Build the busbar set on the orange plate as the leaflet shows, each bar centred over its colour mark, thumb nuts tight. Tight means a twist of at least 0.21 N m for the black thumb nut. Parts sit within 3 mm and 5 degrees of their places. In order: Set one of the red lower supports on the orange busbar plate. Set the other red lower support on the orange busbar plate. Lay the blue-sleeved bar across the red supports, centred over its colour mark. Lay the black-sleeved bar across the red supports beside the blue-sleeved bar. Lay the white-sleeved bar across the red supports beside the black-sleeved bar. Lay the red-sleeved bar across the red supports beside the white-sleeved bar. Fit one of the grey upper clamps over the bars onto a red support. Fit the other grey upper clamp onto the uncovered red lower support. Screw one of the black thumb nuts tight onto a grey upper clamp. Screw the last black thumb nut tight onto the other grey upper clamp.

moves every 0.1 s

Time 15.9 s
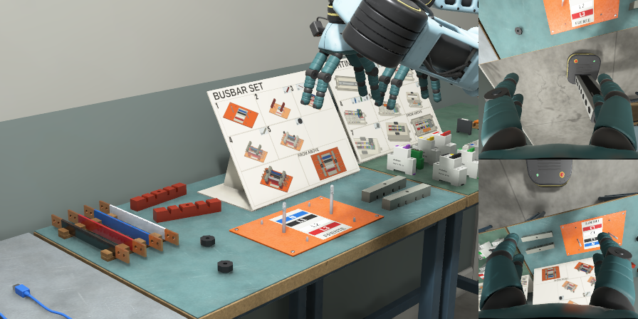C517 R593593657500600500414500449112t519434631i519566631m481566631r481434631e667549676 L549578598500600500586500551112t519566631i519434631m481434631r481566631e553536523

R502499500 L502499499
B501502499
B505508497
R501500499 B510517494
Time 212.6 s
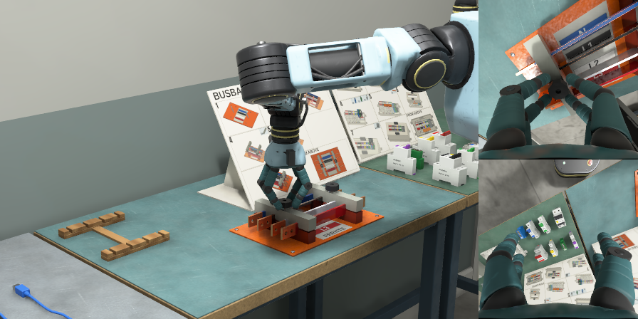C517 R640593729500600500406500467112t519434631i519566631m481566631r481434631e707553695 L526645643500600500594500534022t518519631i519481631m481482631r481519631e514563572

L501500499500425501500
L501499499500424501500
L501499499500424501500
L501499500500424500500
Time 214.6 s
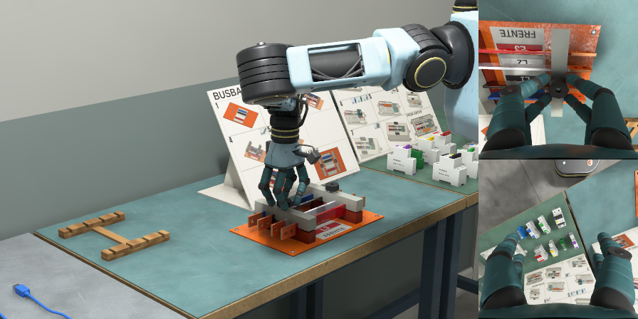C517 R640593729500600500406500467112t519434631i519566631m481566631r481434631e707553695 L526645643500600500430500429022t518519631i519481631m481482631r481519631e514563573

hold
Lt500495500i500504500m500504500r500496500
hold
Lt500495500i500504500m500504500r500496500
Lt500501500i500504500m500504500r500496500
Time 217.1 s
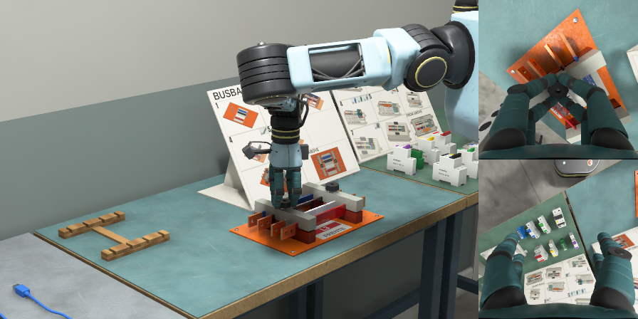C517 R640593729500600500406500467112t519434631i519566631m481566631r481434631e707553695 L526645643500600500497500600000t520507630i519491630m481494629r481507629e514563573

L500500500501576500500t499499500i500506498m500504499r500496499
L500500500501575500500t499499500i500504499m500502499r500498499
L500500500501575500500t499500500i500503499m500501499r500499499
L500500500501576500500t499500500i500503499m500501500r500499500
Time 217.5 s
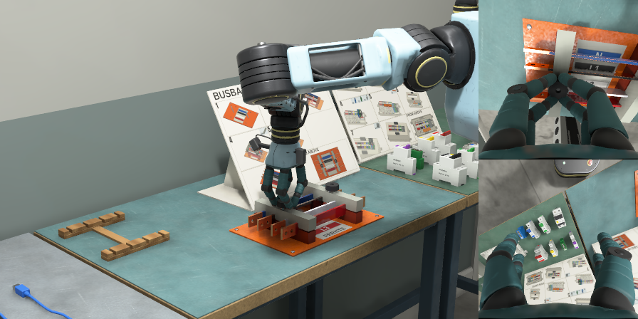C517 R640593729500600500406500466112t519434631i519566631m481566631r481434631e707553695 L526645643500600500572500570002t520508630i519490630m481493630r481508630e514563573

L501500500500576500500t499501500i500502499m500500501r500499500
L501500500500576500500r500500501
L501500500500576500500i500501500m500499500
L501500500500576500500m500499500
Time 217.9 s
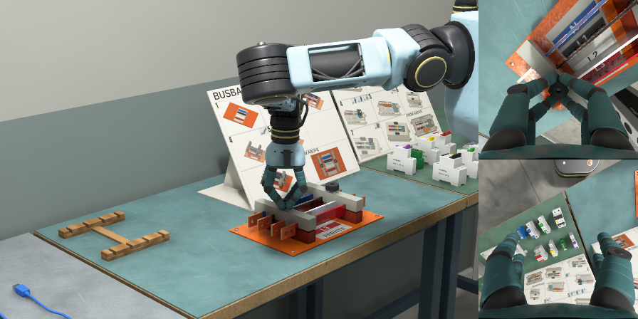C517 R640593729500600500406500466112t519434631i519566631m481566631r481434631e707553695 L526645643500600500600500494003t519509630i519490630m481493630r481509631e514563572

L501500500500576500500
L501500500500576500500r500501500
L501500500500576499500
L501500500500576499500
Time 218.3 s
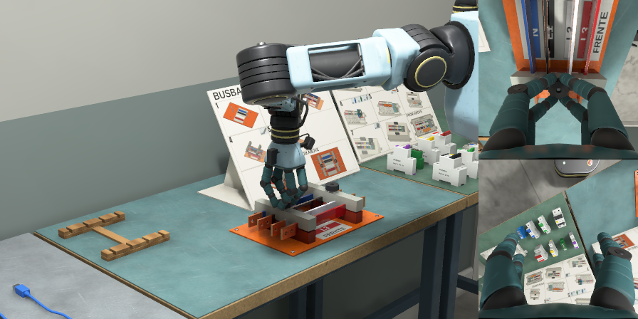C517 R640593729500600500406500467112t519434631i519566631m481566631r481434631e707553695 L526645643500600500562500422003t519509630i519490631m481492630r481509631e514563573

L502500500500572499500m500498501
L502500499500553500500t499500500
Lm500499500r500499500
L501500499
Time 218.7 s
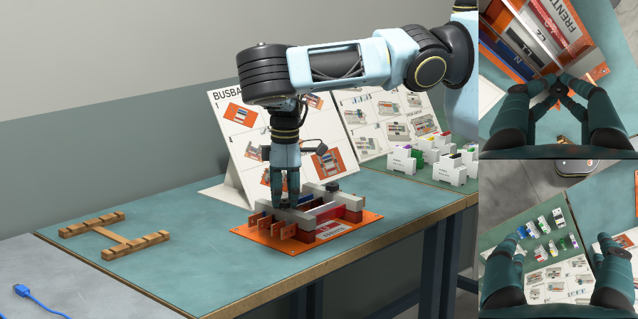C517 R640593729500600500406500467112t519434631i519566631m481566631r481434631e707553695 L526645643500600500503500400003t519509630i519490631m481492630r481509630e514563573

hold
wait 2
Lm500499501r500501500
Lt499504500i500497500m500495501r500504500
Lt499508500i500493500m500491501r500508500
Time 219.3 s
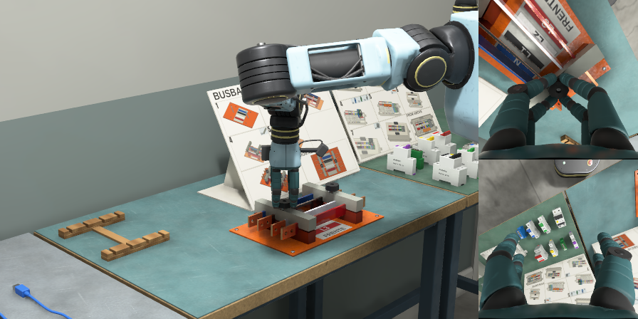C517 R640593729500600500406500467112t519434631i519566631m481566631r481434631e707553695 L526645643500600500500500400003t519509630i519490631m481492630r481509630e514563573

Lt499509501i500492501m500489501r500509501
Lt500508501i500492501m500490501r500509501
Lm500495500r500505500
Lt500501500i500498500r500502500
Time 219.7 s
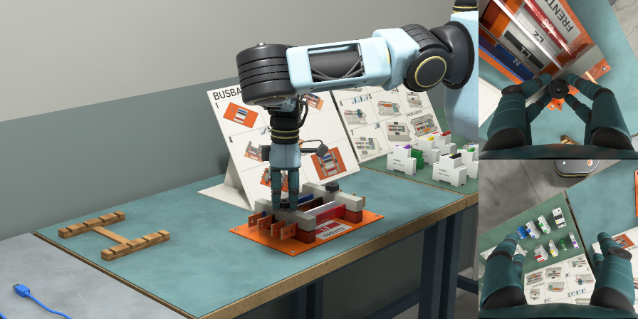C517 R640593729500600500406500466112t519434631i519566631m481566631r481434631e707553695 L526646643500600500500500400022t519520631i519481631m481481631r481519631e514563573

Lm500501500
L501499499500497500500t500499500m500501500
L501499499500492500500
L501499499500478500500
L501499499500458500500
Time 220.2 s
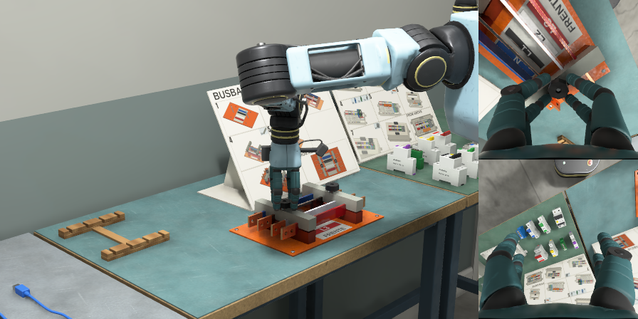C517 R640593729500600500406500467112t519434631i519566631m481566631r481434631e707553695 L526646643500600499508499400022t519519631i519481631m481482631r481519631e514563573

L501499500500440500500
L501499500500430500500
L501500500500426501500
L501500499500425501500
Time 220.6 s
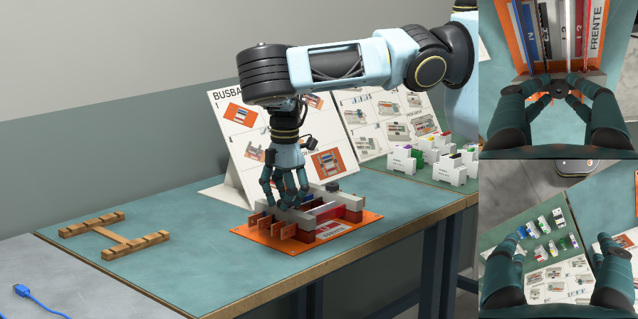C517 R640593729500600500406500467112t519434631i519566631m481566631r481434631e707553695 L526645643501600500570499429022t519519631i519481631m481482631r481519631e514563573

L501500499500424501500
L501499499501424500500
L501499499501424500500
L501499499500424500500
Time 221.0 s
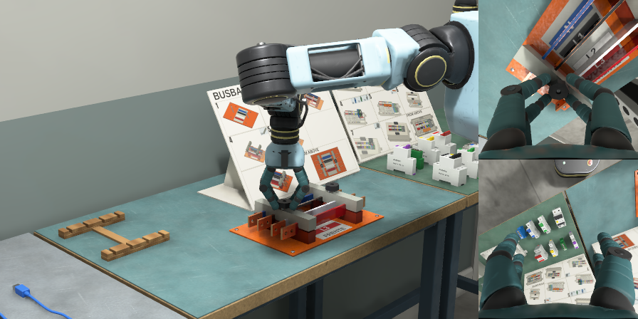C517 R640593729500600500406500466112t519434631i519566631m481566631r481434631e707553695 L526646643500600500600500504022t519519631i519481631m481482631r481519631e514563572

L501499499500424500500
L501499499500424500500
L501499499500425501500
L501499499500425500500
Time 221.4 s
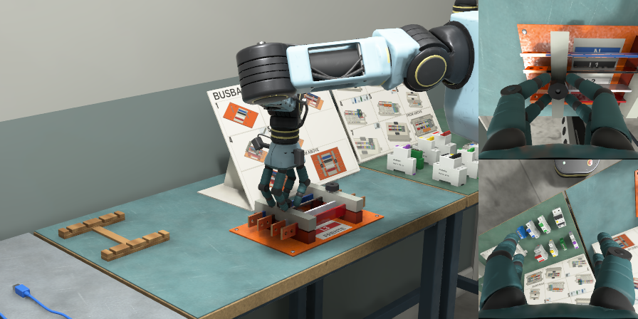C517 R640593729500600500406500467112t519434631i519566631m481566631r481434631e707553695 L526646643500600500565500576022t519519631i519481631m481482631r481519631e514563572

L501499499500425500500
L501500499500424500500
L501500499499424500500
L501500499499424500500
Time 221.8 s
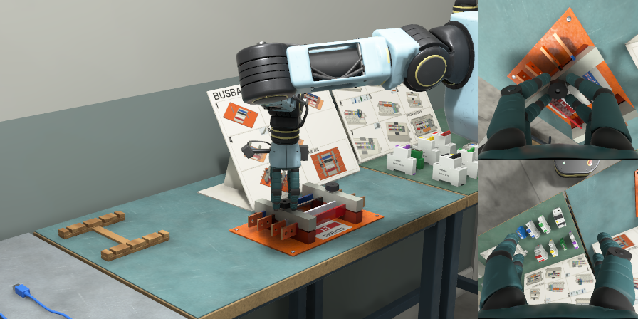C517 R640593729500600500406500466112t519434631i519566631m481566631r481434631e707553695 L526646643500600500487500599022t519519631i519481631m481482631r481519631e514563572

L501499499500424500500
L501499499500424500500
L501499499500424500500
L501499499500425500500
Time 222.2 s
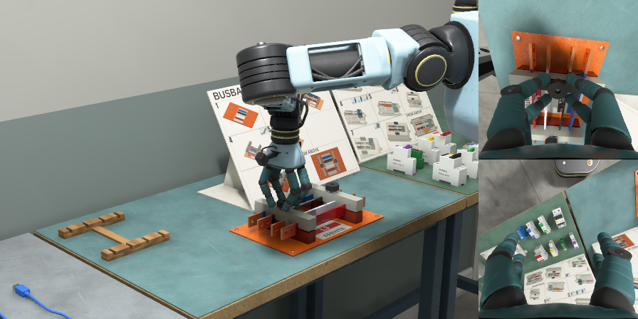C517 R640593729500600500406500467112t519434631i519566631m481566631r481434631e707553695 L526646643500600500418500557022t519519631i519481631m481482631r481519631e514563572

L501499499500425500500
L501499500500425500500
L501499500500424500500
L501500499499424500500
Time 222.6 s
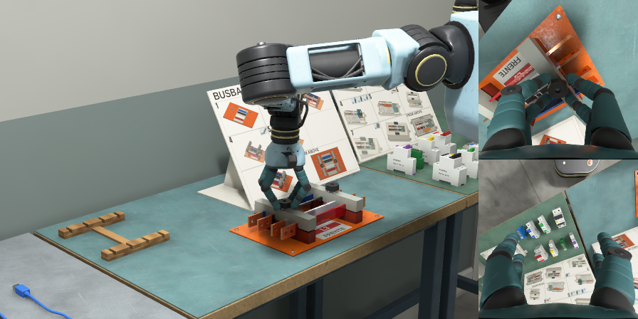C517 R640593729500600500406500467112t519434631i519566631m481566631r481434631e707553695 L526645643500600500401500489022t519519631i519481631m481482631r481519631e514563572

L501500499499437500500
L501500499500459500500
hold
hold
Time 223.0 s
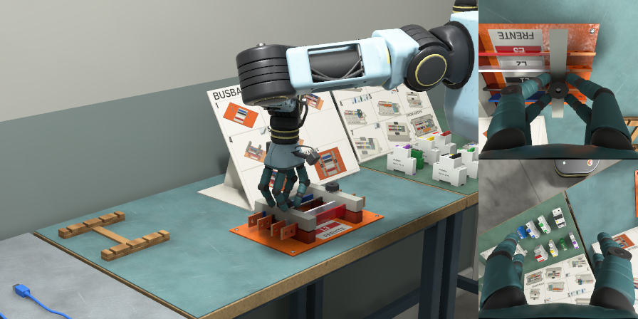C517 R640593729500600500406500466112t519434631i519566631m481566631r481434631e707553695 L526646643500600500427500431022t519519631i519481631m481482631r481519631e514564573

L501499499500498500500
hold
hold
Lt500495500i500505500m500505500r500496500
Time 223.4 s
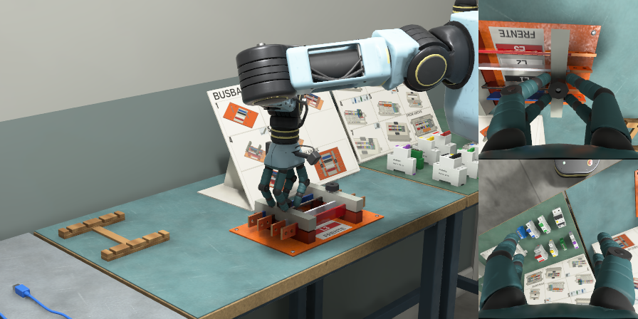C517 R640593729500600500406500467112t519434631i519566631m481566631r481434631e707553695 L526646643500600500430500429022t519519631i519481631m481482631r481519631e514564573

hold
Lt500495500i500505500r500496500
Lt500495500i500505500m500505500r500496500
Lt500499500r500496500
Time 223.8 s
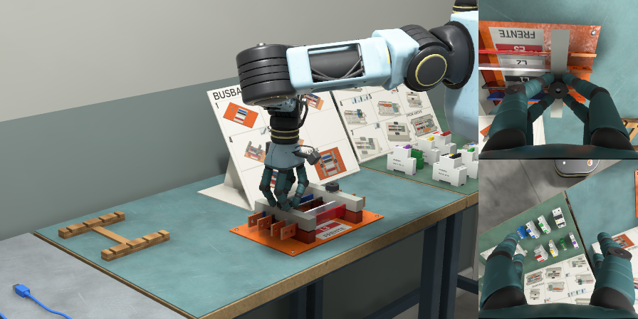C517 R640593729500600500406500466112t519434631i519566631m481566631r481434631e707553695 L526646643500600500430500429012t519514631i519486631m481487631r481515631e514564573

Lt500498499i500502499m500501500r500499500
Lt500489495i500516493m500515493r500486494
Lt500482492i500525487m500524487r500476488
L501499499500501500500m500522488r500478489
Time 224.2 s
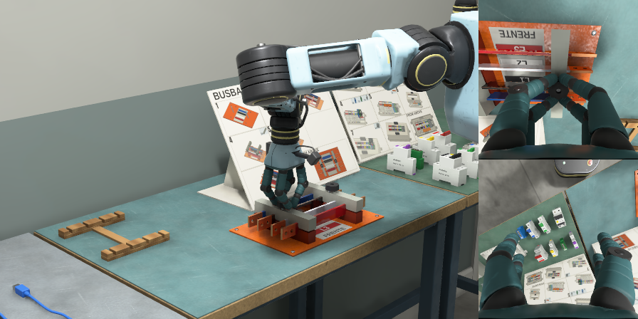C517 R640593729500600500406500467112t519434631i519566631m481566631r481434631e707553695 L526646643500600500430500429000t519507629i519492630m481494629r481508629e514564573

L501499499500506500500t499489495i500518491m500516492r500484492
L501499499500514500500t499492497i500515493m500512494r500488494
L501499499500532500500t499495498i500512495m500509496r500491496
L501499499500551500500t499496499i500510496m500507497r500493497
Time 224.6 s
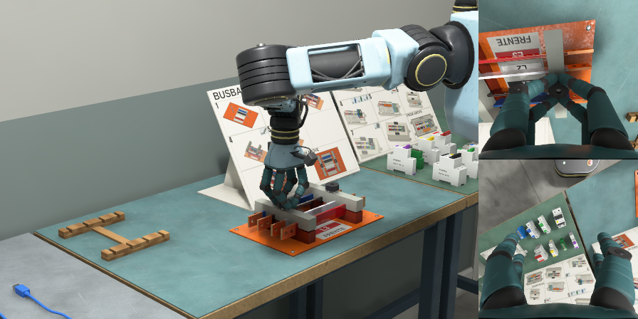C517 R640593729500600500406500466112t519434631i519566631m481566631r481434631e707553695 L526646643500600499417500444000t520507629i519491630m481494629r481508629e514564573

L501499499501565500500t499497499i500508497m500505498r500495498
L501499499501572500500t499497499i500507497m500505498r500496498
L501500499501574500500t499498499m500504498
L500500499500574500500i500506498m500503499r500497499
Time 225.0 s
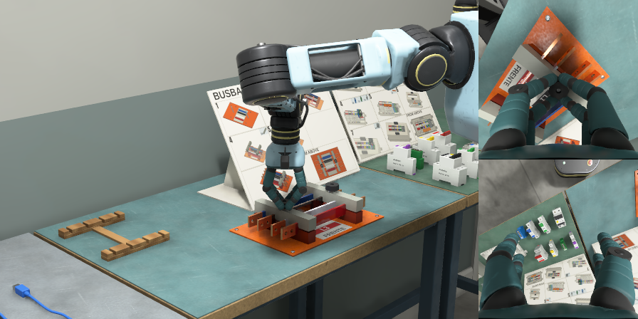C517 R640593729500600500406500467112t519434631i519566631m481566631r481434631e707553695 L526646643500600500400500508000t520508630i519491630m481493629r481509630e514563573

L500500500500574501500t499499499i500505498m500502499r500497499
L500499500500574501500t499499500i500504499r500498500
L500499500501574500500m500502499
L500500500500574500500t499498500i500506498m500503499r500497499
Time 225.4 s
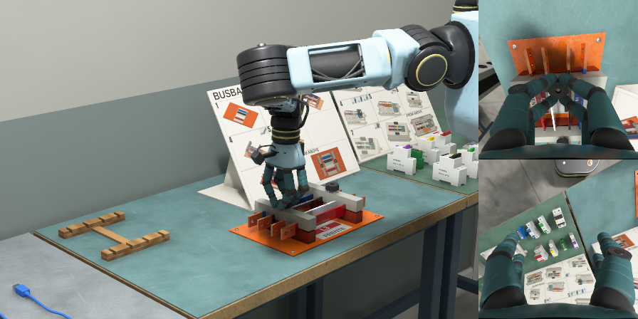C517 R640593729500600500406500466112t519434631i519566631m481566631r481434631e707553695 L526646643500600500445500584002t519508630i519490631m481492630r481509630e514564573

L500500500500574500500i500505498
L501500500500575500500t499500500i500504499m500502500r500499500
L501500500501575500500i500503499m500501500
L500500500501575500500t499501500i500502499r500501500
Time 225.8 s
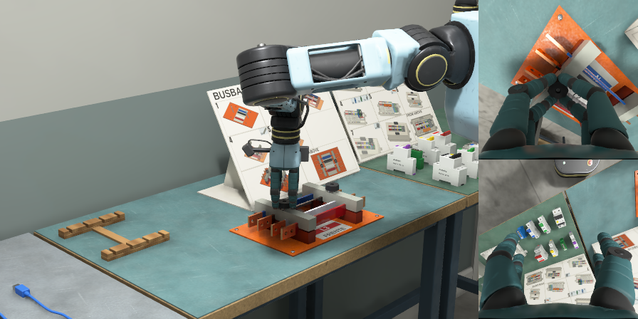C517 R640593729500600500406500466112t519434631i519566631m481566631r481434631e707553695 L526646643500600500523500597002t519508630i519490631m481492630r481509630e514564573

L500500500501574500500m500501500
L500500500500574500500i500502499m500501500r500501500
L501500500500574500500t499501500m500499500
L501500500500574500500
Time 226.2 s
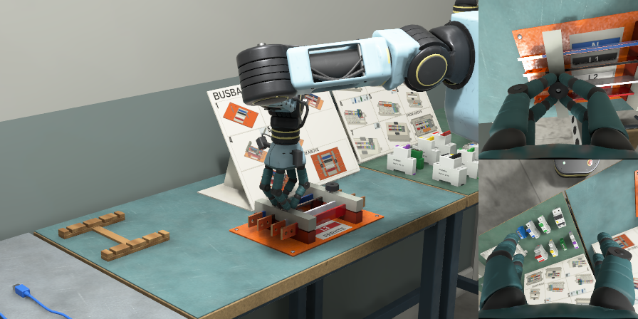C517 R640593729500600500406500466112t519434631i519566631m481566631r481434631e707553695 L526646643500600500587500550003t519509630i519490631m481492630r481509630e514563573

L501500500500574500500m500499500
L501499500500574500500t499500500i500503499m500501500r500499500
L501499500500575500500t499498500i500505498m500503499r500497499
L501499500500573500500i500506498m500504499r500496499
